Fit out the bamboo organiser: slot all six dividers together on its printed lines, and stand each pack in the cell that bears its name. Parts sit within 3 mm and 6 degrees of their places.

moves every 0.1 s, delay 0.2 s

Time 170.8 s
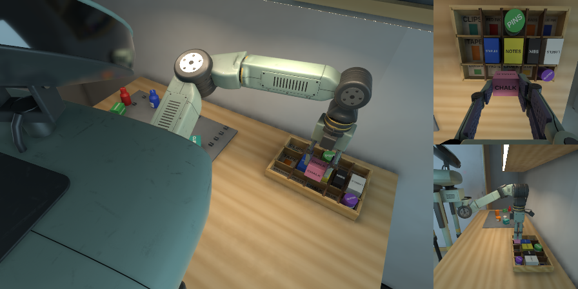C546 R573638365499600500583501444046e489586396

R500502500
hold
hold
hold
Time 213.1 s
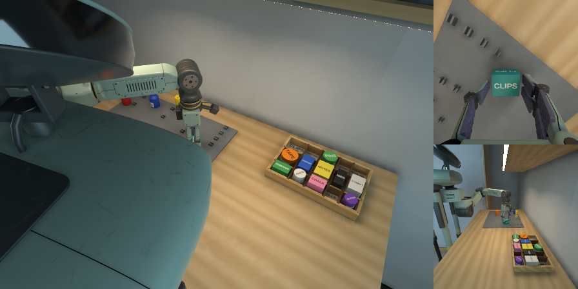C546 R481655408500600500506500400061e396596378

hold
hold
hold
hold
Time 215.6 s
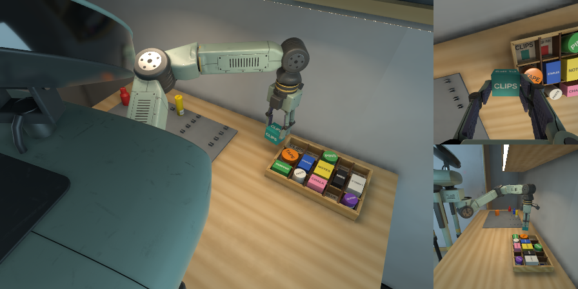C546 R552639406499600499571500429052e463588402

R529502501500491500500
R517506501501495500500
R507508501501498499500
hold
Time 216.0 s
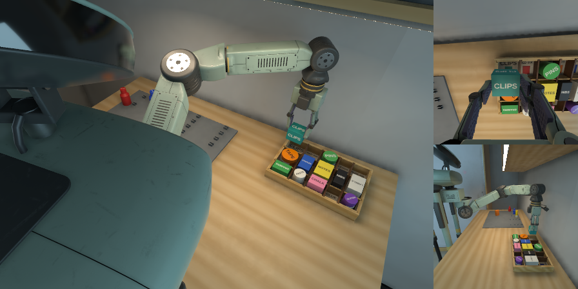C546 R568639406499600499581500442052e479588400

R500502500
hold
hold
hold
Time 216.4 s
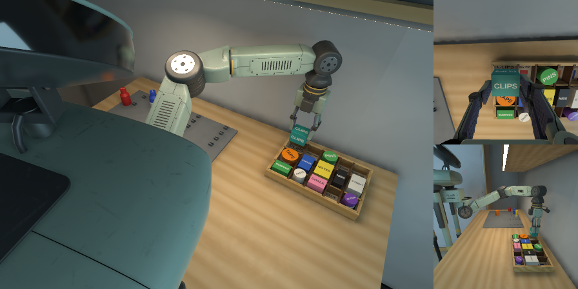C546 R570641406500600500582500443052e480589400

R499506500
R499513500
R500518500
R500518500
R500517500
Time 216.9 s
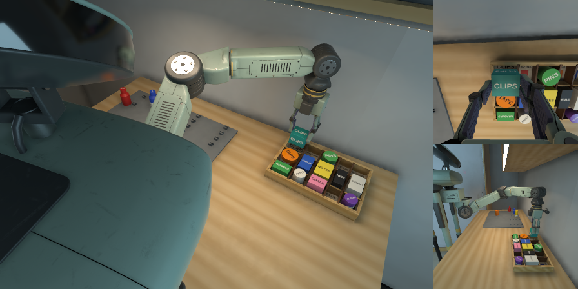C546 R570644405500600500582500443052e480590400

R500516500
R500513500
R500511500
R500508500
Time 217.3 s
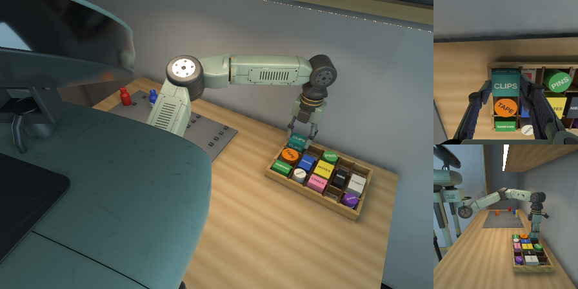C546 R570651405500600500582500443052e480593402

R500505500
hold
hold
R500500500500500500510
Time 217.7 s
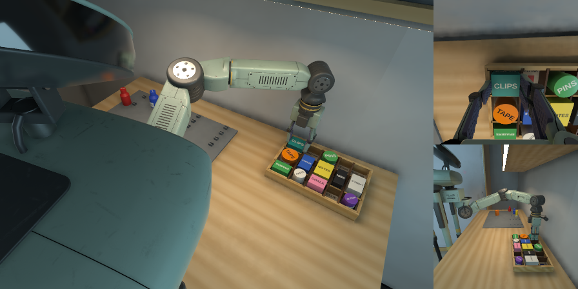C546 R570655405500600500582500443052e480595402

R500500500500500500506
hold
hold
hold
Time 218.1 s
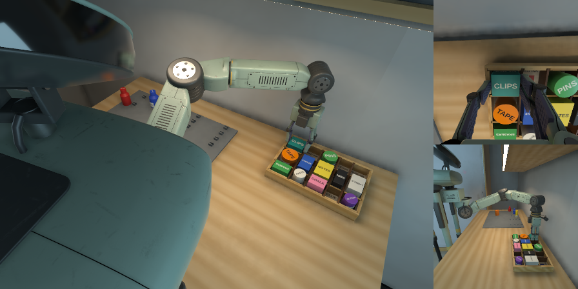C546 R570655405500600500582500443058e480595402

hold
R499491500
R495481501
R483476502500498500500
R469479502500495501481e471489501
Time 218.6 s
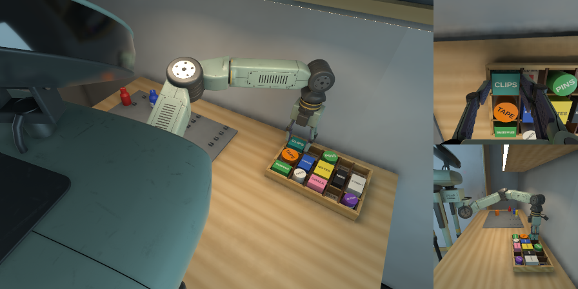C546 R570653405500600500582500443058e480594402

R456485502500493500500e458503507
R450493503499493500500e451506506
R447497504499493500500e449502501
R446497503500492501500
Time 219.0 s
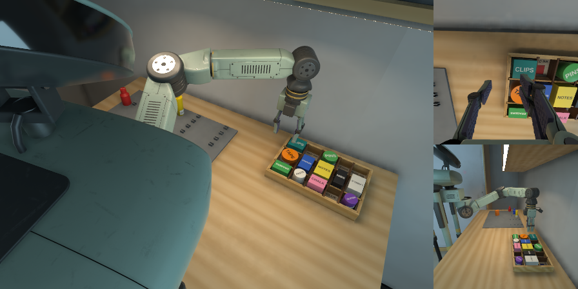C546 R555645407501600500586500449051e468591403

R446498502500492501500
R445498503499492501500
R445497503499492501500
R446497503499492501500
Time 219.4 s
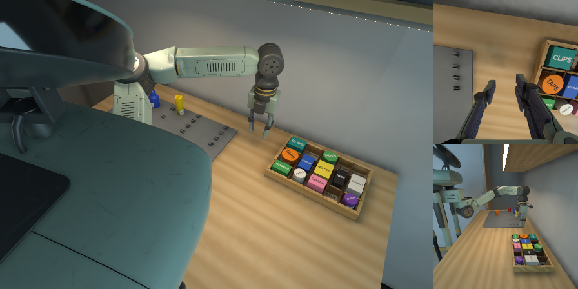C546 R533644409501600501591500459039e445591403

R446498503499492501500
R446498503499492501500
R445497503500492500500e454506476
R446497503500492500500
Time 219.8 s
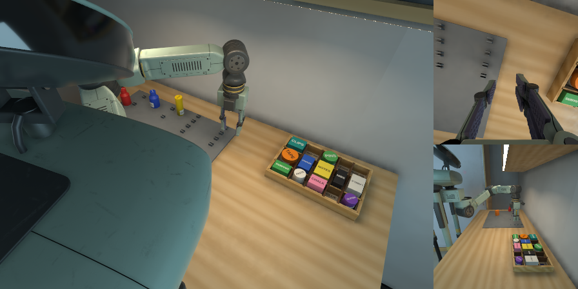C546 R510643411500600500596500470039e424590396

R446498503499492501500
R447498503499492501500
R446498503500492501500e465500464
R447497503500493501500e468499463
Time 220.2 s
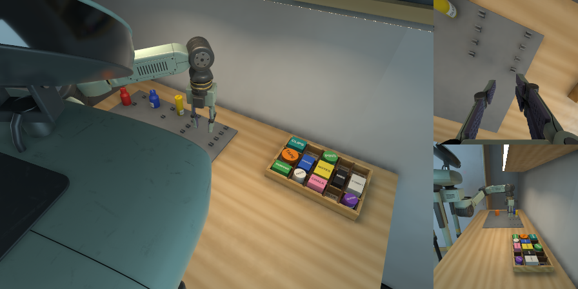C546 R486641413500600500598500482039e404593385

R447497503499493501500e472502464
R447497503499492500500e474506465
R446497503500492500500e476508465
R447497504500492501500
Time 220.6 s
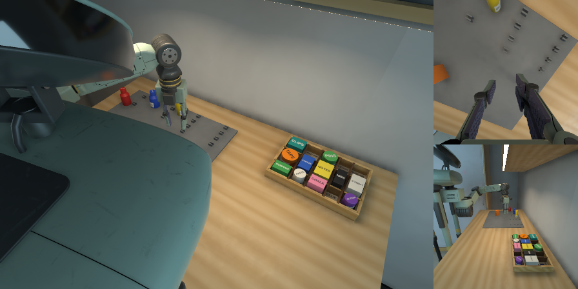C546 R464640414500600500600500493039e389594370

R446498503500492501500
R446498503500492501500
R446497503500492501500e489498469
R448498503500492501500e492497472
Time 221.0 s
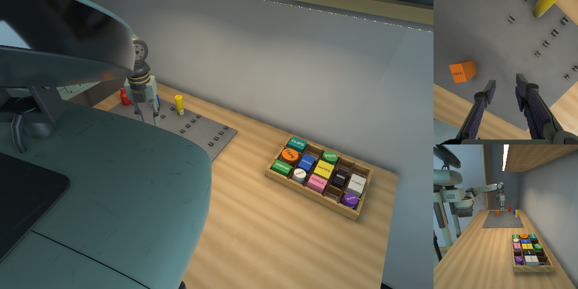C546 R441639416501600500600499505039e379597355

R457500503500494500500
R464503502500495500500
R479506501500497501500
R491508501
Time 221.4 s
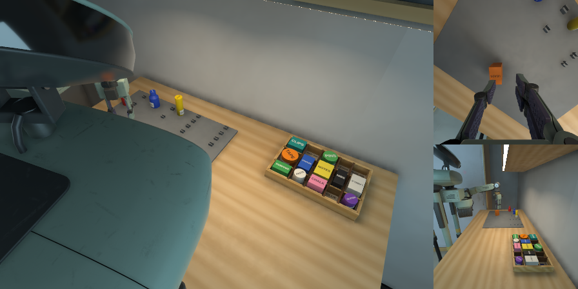C546 R420639418501600500599499515039e375598344

R497506501
hold
hold
hold
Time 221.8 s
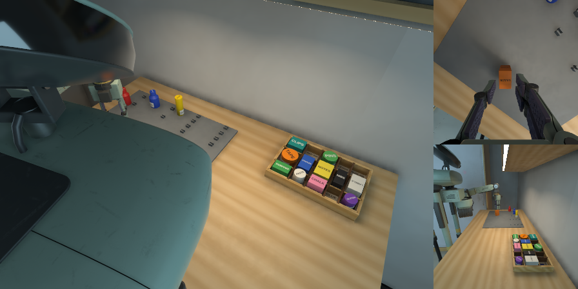C546 R416641419500600500599500517039e374600341

hold
R500507500500499500500
R499514499
R499520499
R500521500
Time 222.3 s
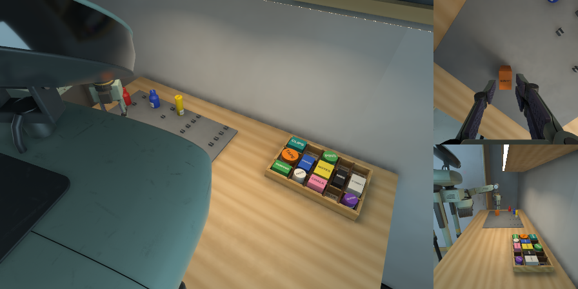C546 R416643419500600500598500518039e374600341

R500517500
R500511500
hold
hold
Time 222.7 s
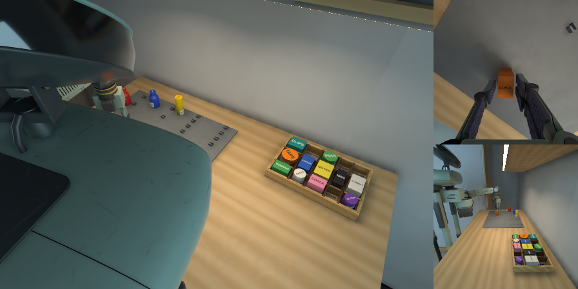C546 R416651418500600500598500518039e372604341

R500500500
R500500500500500500480
hold
hold
hold
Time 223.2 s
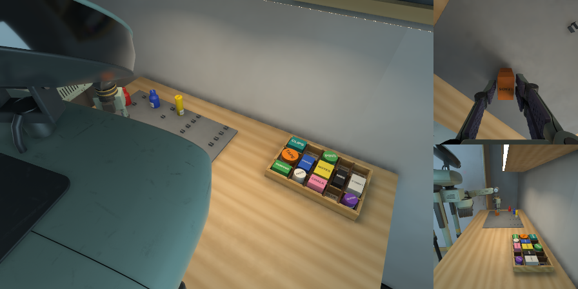C546 R416651418500600500598500518036e372605341

hold
hold
hold
hold
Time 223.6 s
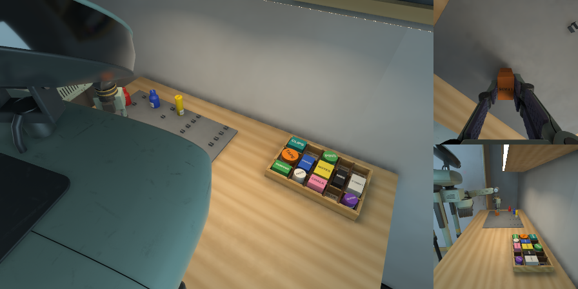C546 R416651418500600500598500518028e372605341

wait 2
R501490499
R504480499500501500500
R516474499500502500500
R529475498500503500500
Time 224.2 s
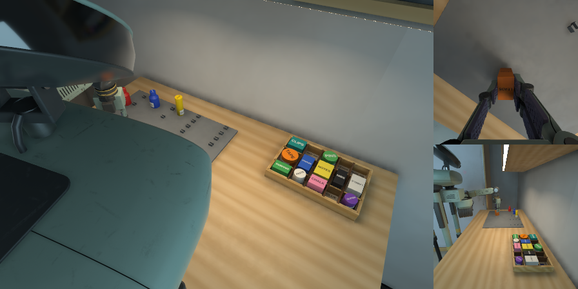C546 R416650418500600500598500518027e372604341

R543482498500505500500
R550492497500506500500
R555497496500506500500
R555498496500506499500
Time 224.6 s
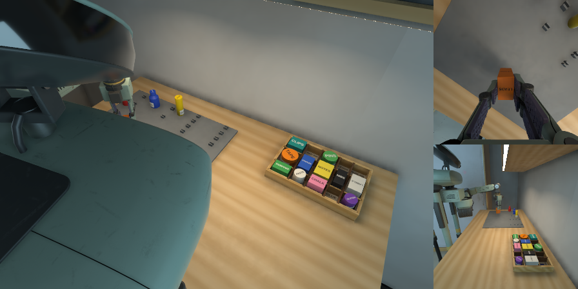C546 R427640417500600500599500513027e376598345

R553498495500507499500
R555497495500507499500
R555498494500506500500
R554498494499506500500
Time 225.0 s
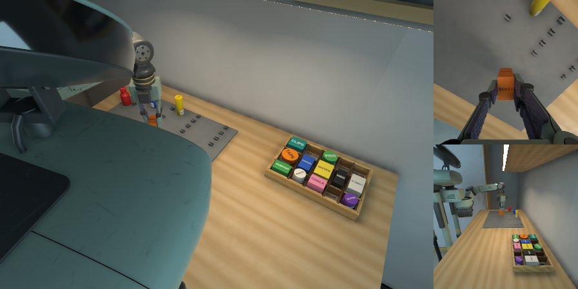C546 R450639415500600500600500504027e382593357

R555498493500506499500
R554498493500506499500e530495535
R553498492500506499500e531508540
R554498492500507499500e536508540
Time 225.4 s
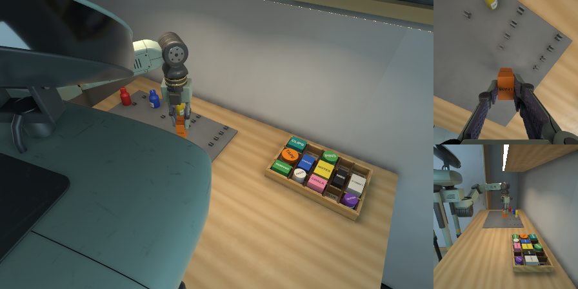C546 R474638411499600500600501494027e394587371

R553498492500507499500e539499533
R553497492500506500500e542492527
R554497491500506499500e546500529
R554498490500506499500e548509530
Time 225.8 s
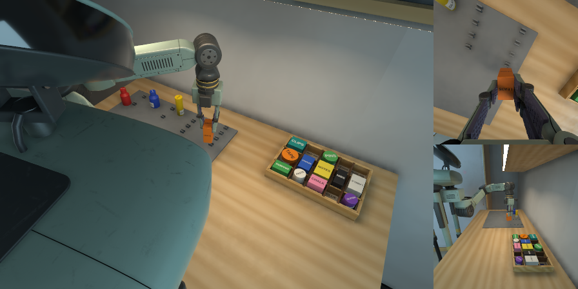C546 R496637407499600500599500485027e409588387

R552498490500506499500e548505524
R554498490501506500500e550498518
R553498490501507500500
R553498489500507499500
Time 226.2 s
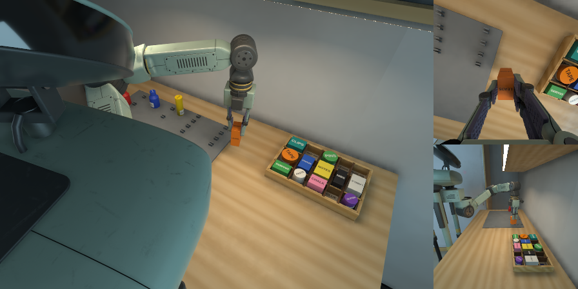C546 R519636403500600499597500476027e431589398

R553498489500506499500
R553498489501506499500
R554497489501506499500
R553497490500506499500
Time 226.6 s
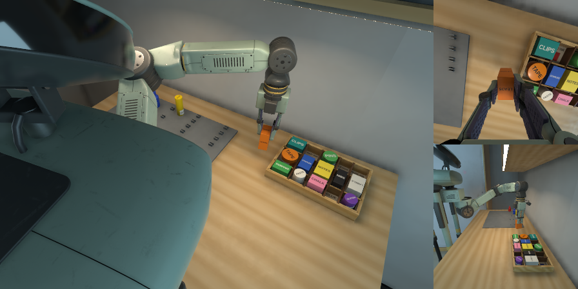C546 R542636397499600499594501467027e453587402

R552498490500506499500
R553498490500507499500
R553498490501507499500
R553498490501506499500
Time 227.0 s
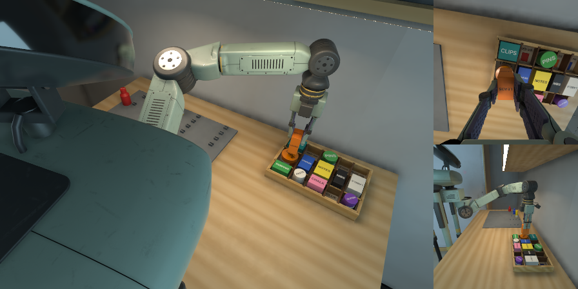C546 R565635392499600499591501458027e477587400

R553498490501506499500
R552498490500506499500
R545501492501506499500
R536503494501504499500
